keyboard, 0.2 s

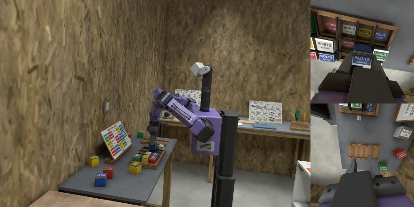R 35 462 2077, 0 100 0, -100 0 -5, 37. L 14 578 1824, 0 100 0, 22 0 97, 55. Base. Camera 682, 1 16 99, 100 -5 0

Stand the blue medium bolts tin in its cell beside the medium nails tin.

L> f8 x8
